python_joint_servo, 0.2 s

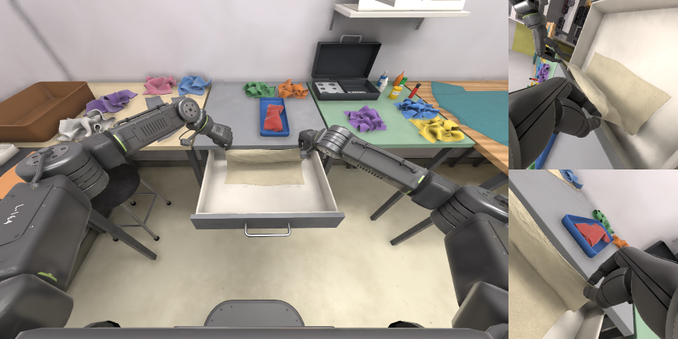R joints 62 46 -70 96 35 -51 43, 636 -179 809, 26 0 -96, 93 26 25, 0, tips 13 35 103, 15 44 104, 5 38 53, -9 36 47, -18 35 42. L joints 79 32 -84 67 108 -56 -78, 636 109 814, 34 1 -94, 13 99 5, 0, tips 10 -38 102, 15 -43 104, 5 -38 52, -9 -36 47, -18 -35 43. Torso joints 602. Base. Head 0 49. Camera 133 0 1269, 66 0 -75, 0 -100 0
right.servo_j([1.082, 0.797, -1.222, 1.682, 0.605, -0.894, 0.757])
right.gripper.move(0.000)
right.move_thumb(0.013, 0.035, 0.103)
right.move_index(0.015, 0.044, 0.104)
right.move_middle(0.005, 0.038, 0.053)
right.move_ring(-0.009, 0.036, 0.047)
right.move_little(-0.018, 0.035, 0.042)
left.servo_j([1.384, 0.552, -1.473, 1.171, 1.881, -0.982, -1.361])
left.gripper.move(0.000)
left.move_thumb(0.010, -0.038, 0.102)
left.move_index(0.015, -0.043, 0.104)
left.move_middle(0.005, -0.038, 0.052)
left.move_ring(-0.009, -0.036, 0.047)
left.move_little(-0.018, -0.035, 0.043)
torso.move(0.602)
base.move(0.000, 0.000, 0.000)
head.move(0.001, 0.852)

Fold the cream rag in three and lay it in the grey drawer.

right.servo_j([1.040, 0.833, -1.244, 1.747, 0.541, -0.886, 0.824])
right.move_thumb(0.014, 0.044, 0.099)
right.move_index(0.016, 0.034, 0.100)
right.move_middle(0.005, 0.037, 0.053)
left.servo_j([1.365, 0.605, -1.515, 1.274, 1.869, -0.919, -1.324])
left.move_thumb(0.014, -0.046, 0.099)
left.move_index(0.016, -0.033, 0.100)
left.move_little(-0.018, -0.034, 0.043)
